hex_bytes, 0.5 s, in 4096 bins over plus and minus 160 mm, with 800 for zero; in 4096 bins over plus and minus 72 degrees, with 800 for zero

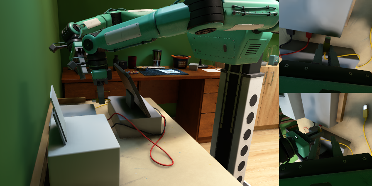R -217 199 908, 36 72 -59, -37 69 62, 28. L -132 276 819, 9 100 1, -27 1 96, 14. Camera 372, 1 28 96, 100 -4 0

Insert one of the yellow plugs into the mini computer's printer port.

8007FF801800800800BF679D7FD83A800809800FFF
